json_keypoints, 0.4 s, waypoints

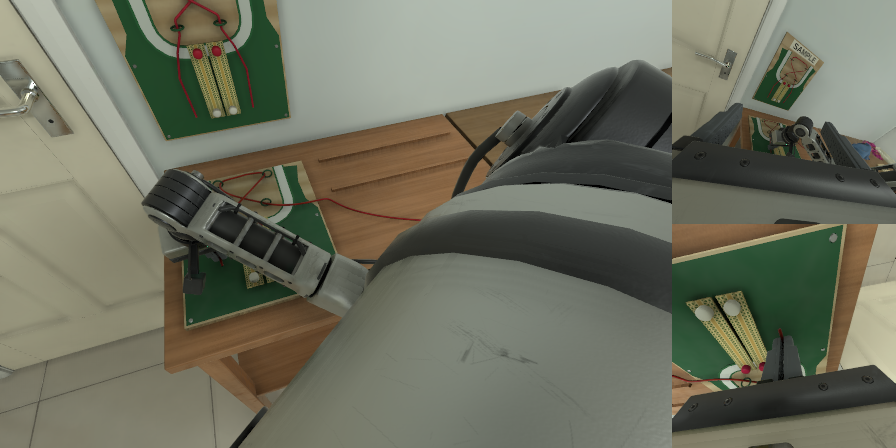R 450 -179 848, 24 -14 -96, 51 86 0, 3. L 399 93 1147, 55 -83 -7, -78 -54 33, 110. Base. Head -52 52. Camera 87 -59 1342, 38 -48 -79, -78 -62 0
{"right": {"points": [420.8, -161.6, 963.3, 444.0, -188.8, 848.1, 455.7, -169.2, 848.1]}, "left": {"points": [332.8, 193.0, 1155.2, 348.1, 58.0, 1167.9, 449.1, 128.0, 1125.7]}, "base": [0.0, 0.0, 0.000], "head": [-0.902, 0.907]}

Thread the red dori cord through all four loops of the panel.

{"right": {"points": [356.9, -116.5, 960.8, 384.8, -141.4, 846.3, 393.8, -123.6, 846.4]}, "left": {"points": [332.6, 193.2, 1155.2, 348.0, 58.2, 1168.0, 449.0, 128.3, 1125.8]}, "base": [-0.1, 0.0, 0.000], "head": [-0.901, 0.906]}
